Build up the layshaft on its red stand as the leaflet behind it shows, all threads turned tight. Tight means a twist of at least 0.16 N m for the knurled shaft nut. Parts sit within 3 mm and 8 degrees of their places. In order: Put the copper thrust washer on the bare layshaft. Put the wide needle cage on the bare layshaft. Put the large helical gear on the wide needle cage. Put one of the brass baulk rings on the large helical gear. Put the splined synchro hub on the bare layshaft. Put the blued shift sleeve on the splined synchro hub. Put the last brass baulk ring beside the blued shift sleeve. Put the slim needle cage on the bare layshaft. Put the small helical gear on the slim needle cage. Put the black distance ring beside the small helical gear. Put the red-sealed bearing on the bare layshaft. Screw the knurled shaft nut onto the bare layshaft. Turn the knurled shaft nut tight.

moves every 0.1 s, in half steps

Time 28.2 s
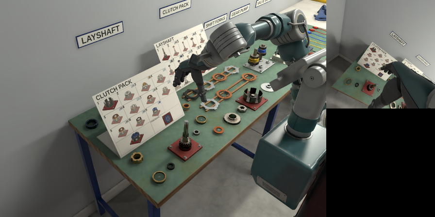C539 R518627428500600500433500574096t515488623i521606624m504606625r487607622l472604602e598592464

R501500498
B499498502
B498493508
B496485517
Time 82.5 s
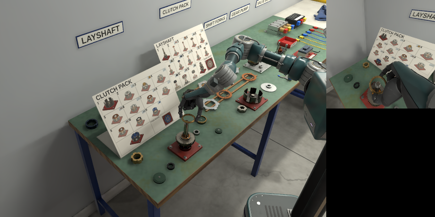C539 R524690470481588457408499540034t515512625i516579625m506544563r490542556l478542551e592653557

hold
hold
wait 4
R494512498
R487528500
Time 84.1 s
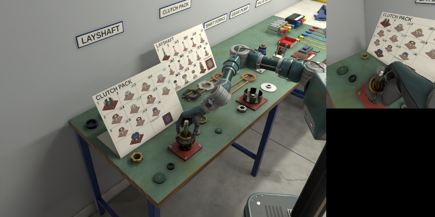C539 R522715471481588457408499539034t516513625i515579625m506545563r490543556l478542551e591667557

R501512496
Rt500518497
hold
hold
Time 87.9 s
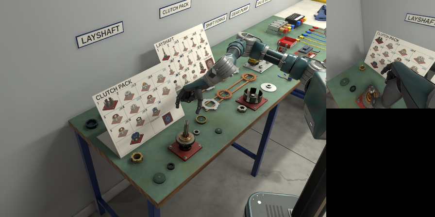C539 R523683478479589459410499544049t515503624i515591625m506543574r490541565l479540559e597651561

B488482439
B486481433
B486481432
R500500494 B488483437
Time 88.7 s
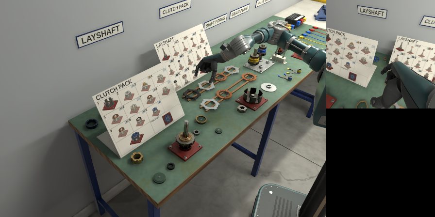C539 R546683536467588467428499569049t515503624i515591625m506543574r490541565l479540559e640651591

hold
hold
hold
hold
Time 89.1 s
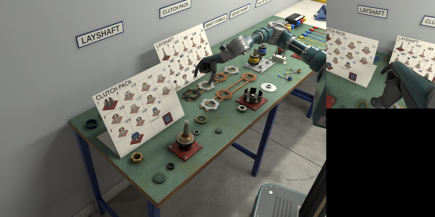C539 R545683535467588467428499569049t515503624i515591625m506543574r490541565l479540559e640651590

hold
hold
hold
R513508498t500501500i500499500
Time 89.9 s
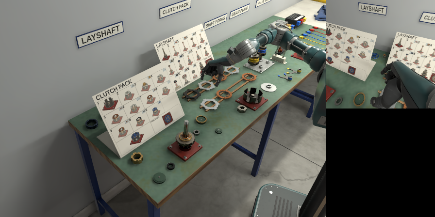C539 R555689536468588465425499566048t515504624i515590625m506543574r490541565l479540559e648654596

R581556503500472500500
R581556503500470500500
R581554503500468500500
R581556503501468498500
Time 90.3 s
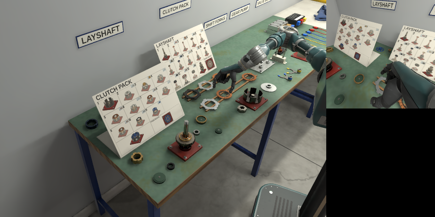C539 R573701537476588459412499548048t515504624i515590625m506543574r490541565l479540559e665662604

R581556503501468498500
R579556503498468499500
R579558503498468499500
R573562503500470500500e578512505
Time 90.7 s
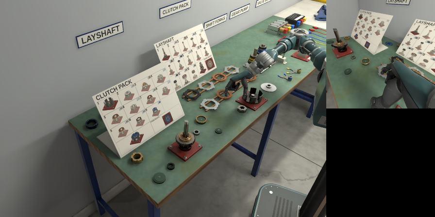C539 R590714538487588455404499527048t515504624i515590625m506543574r490541565l479540559e684667608

R562564503500470500500
R540554500500474500500
R519542500501482498500
R507522498
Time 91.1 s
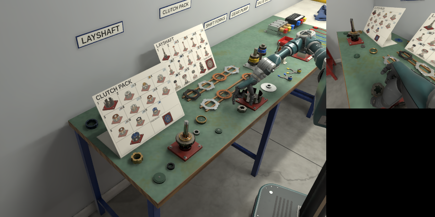C539 R600725539495588453400499509048t515504624i515590625m506543574r490541565l479540559e693669608

hold
R501500496500500500500
hold
R501502498t500504500i500496500
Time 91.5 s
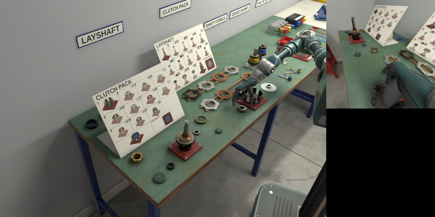C539 R600726539496588453400500508048t515504624i515590625m506543574r490541565l479540559e693670608

R503516499500498500500t500506500i500494500
R504532501i500494500
R504536501t500505500i500495500
R503528499t500505500i500494500
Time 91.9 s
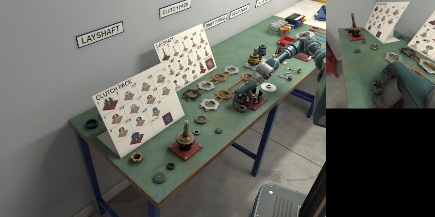C539 R601732540497588453400500507037t515510624i515582625m506543574r490541565l479540559e693671608

R501514496t500501500i500499500
Rt500505500i500494500
Rt501500500i500502500
hold
Rt500498500
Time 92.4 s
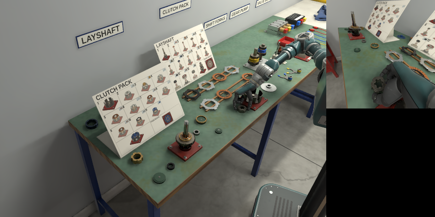C539 R601733539497588453400500507034t515513624i515581625m506543574r490541565l479540559e693672608

hold
R499500497
R498498499
hold
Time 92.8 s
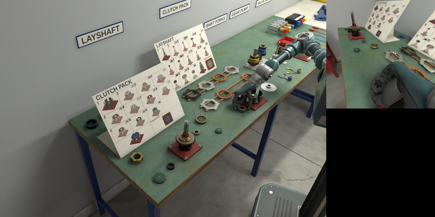C539 R600733540496588453400500507036t515512624i515582625m506543574r490541565l479540559e692672608

hold
R501500496
hold
Rt500506500i500495500
hold
Ri500495500
Rt500499500i500495500
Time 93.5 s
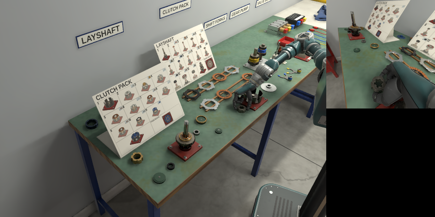C539 R600733540496588453400500507029t515516624i515577625m506543574r490541565l479540559e692672608

hold
Rt500504500
Rt501513499i501490499m500500498r500500498l500500498
Rt502521497i502483497m500500497r500500497
R501490496t501520496i502482496m500500497l501500497
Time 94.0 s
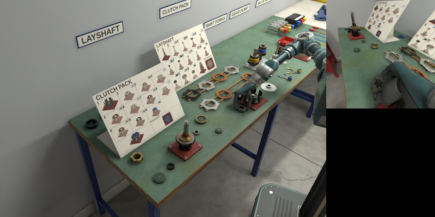C539 R600733540497588453400500507027t515517625i515575625m506543572r490541563l479540557e692672608

R499474496t501522495i502479495m500500497r500500497
R489450488m500500497r500500497l501501498
R471428472500502500500t502521496m500500497l500500498e464476501
R452420455500504500500m500500497r500500497l500500498e435474500
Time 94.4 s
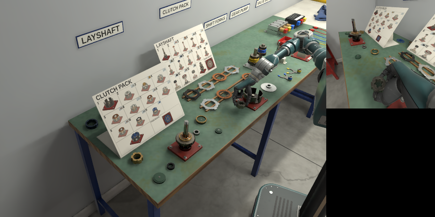C539 R596722536496588453400500508026t514518624i514574625m506543568r490541560l479540555e689669608

R438428444500504500500e410476492
R432438438500506500500m500500497r500501497l500501498
R429442435500506500500
R429446433502506501500
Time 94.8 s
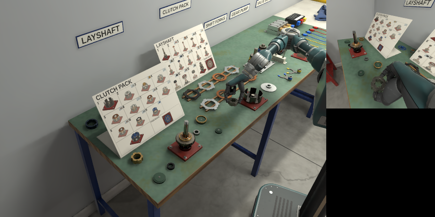C539 R581709523495588453401500512026t514518624i514574625m506543565r490541557l479541552e668665605

R427450432502506501500m500501498r500501498l500501498
R426450432499506502500
R427450434499506502500e409472449
R427450434500506500500e415466445
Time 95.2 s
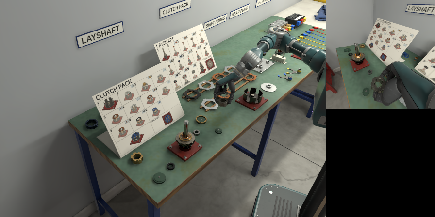C539 R565699510492588454401500516027t514518624i514574625m506544563r490542556l478542551e647659596

R427450432500506500500e417470437
R426454432499508502500e423474433
R424458431499508502500
R422466430499506502500
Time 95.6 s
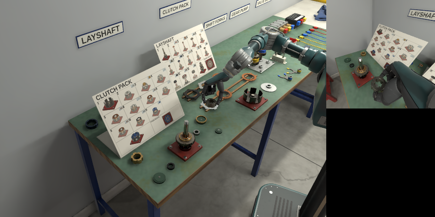C539 R548690496490588454402500521027t514518624i514574625m506544563r490542556l478542551e630653582

R420478428500506500500
R420488428500506500500
R420498428501506503500
R432504438501506503500
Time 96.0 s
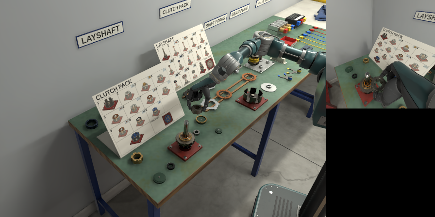C539 R531688481489588455403500525027t514518624i514574625m506544563r490542556l478542551e616651563

R452506455499506502500
R473504474
hold
hold
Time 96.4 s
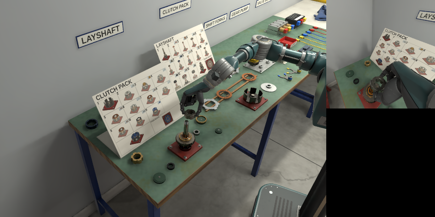C539 R526689476487588455404500527027t514518624i514574625m506544563r490542556l478542551e612652554

hold
hold
hold
R504500501
hold
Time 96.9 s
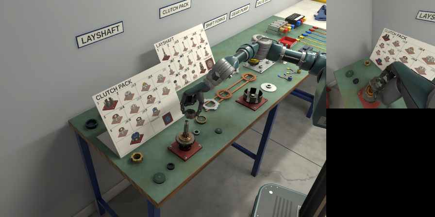C539 R526689476487588455404500527027t514518624i514574625m506544563r490542556l478542551e612652554

hold
hold
R490498480
R480500466
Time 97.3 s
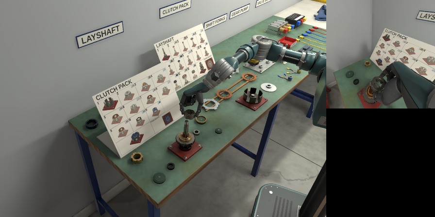C539 R524689474487588454404500527027t514518624i514574625m506544563r490542556l478542551e612653553

R480504466
R488508479
R497516491
R501526498
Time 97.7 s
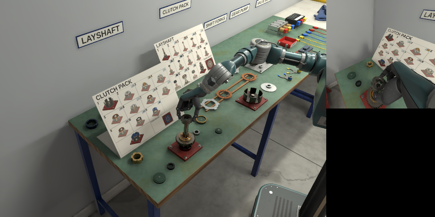C539 R522692470487588455404500527027t514518624i514574625m506544563r490542556l478542551e609654547

R503536499
R503542499
R503550499
R502554501
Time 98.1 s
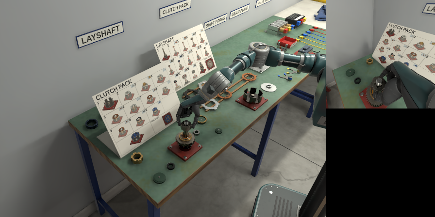C539 R522702470487588455404500527027t514518624i514574625m506544563r490542556l478542551e609659548

R502544501
R503534499
R503528499
R503528499
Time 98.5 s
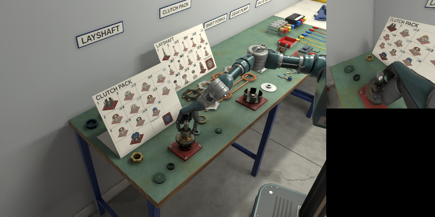C539 R522710470487588455404500527027t514518624i514574625m506544563r490542556l478542551e609663548

R502522501
R502516501e499520497
R502508501e499522497
Re499512497
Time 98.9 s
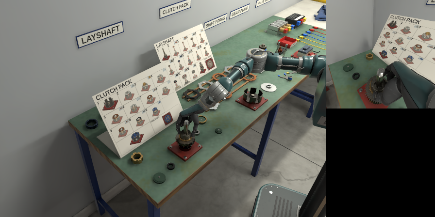C539 R522713471487588455404500526027t514518624i514574625m506544563r490542556l478542551e609667548

hold
Rt501521495m500501499r499501500
R503500499t501516497i503484497
Rt500505499i501495499m500499500r500501500
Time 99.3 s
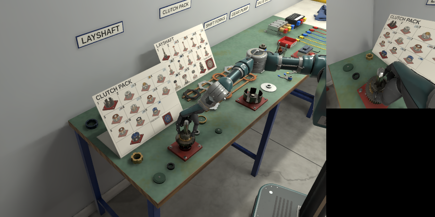C539 R522713471487588455404499527028t514517624i515575625m506545562r490543556l478542551e609667548

Rt500499500i499500500m500499501r501499500
Rt500499500i499501500
Rt500498500i499502500
Rt500498500i500502500
Rt500495500i500506500m500500502r500500501l500499501
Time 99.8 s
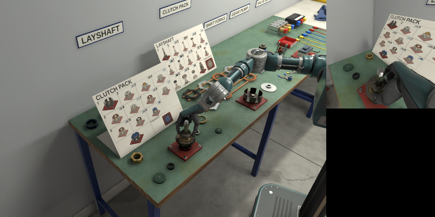C539 R522713471487588455404500526032t514514624i514578625m506544563r491542556l478542551e609667548

Rt501491500i501510500m500499506r499499504l500499503
Rt501487500i501514500m500500506r499501505l500499503
R503498499t501486500i501515500m500500506r500499506l501499506
Rt500490500m500500505r500499504l500499504
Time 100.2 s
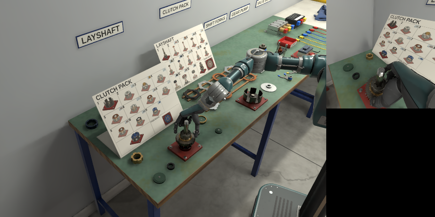C539 R522713470487588455404500526054t515500624i515594625m506544571r490541562l478540556e609667548

Rm500500504r500499504l500500503
R503496499i500501500l500500502
R503482499r500500502
R503464499m500500501r500500502
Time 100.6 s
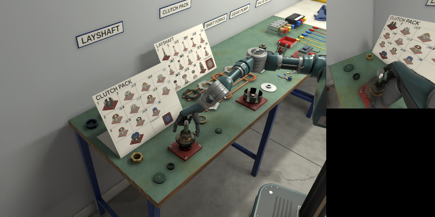C539 R522711470487588454404500526059t515496624i515597625m506544574r490540565l478540558e609666548

R502434501l501500501
R502410501
R503396499
R503400497l500499501
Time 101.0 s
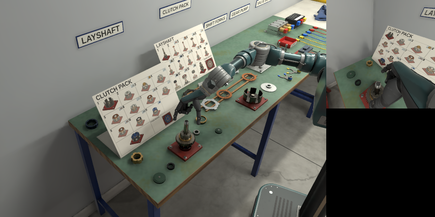C539 R522692471487588455404499527059t515496624i515597625m506544574r490540566l479540559e609657548

R501422496
R501448498
R501476498
hold
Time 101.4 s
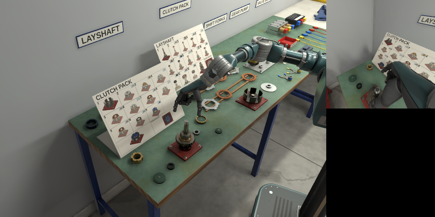C539 R522683470487588455404500527059t515496624i515597625m506544574r490540566l479539560e610651546

R503500499
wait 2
R503490499
R503476499e501480498
R503458499e501464498
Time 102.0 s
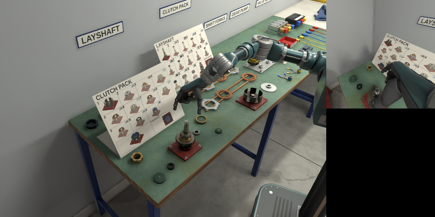C539 R522679470487588455404499527059t515496624i515597625m506544574r490540566l479539560e610649546

R503452499e499458497
R503452499e499458497
R503458499e499460497
R503462499e498464499
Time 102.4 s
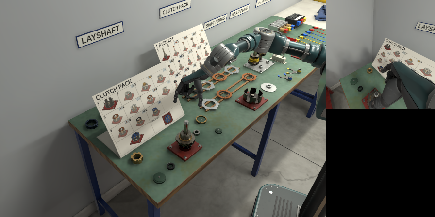C539 R522670470487588455404500527059t515496624i515597625m506544574r490540566l479539560e610639546

R502460501e498462499
R502456501e498458499
R503462499e498460499
R503478499e498474499
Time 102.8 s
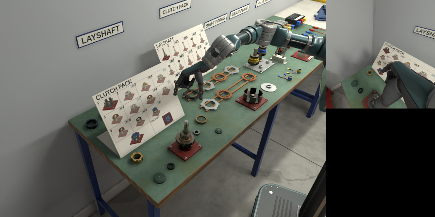C539 R522661470487588455404499527059t515496624i515597625m506544574r490540566l479539560e610630546

R503494499
hold
hold
hold
hold
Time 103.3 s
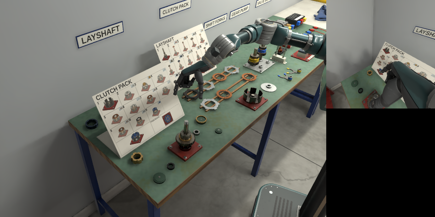C539 R522661471487588455404499527059t515496624i515597625m506544574r490540566l479539560e610629547

B501501500
B505503502
B510506504
B516509506
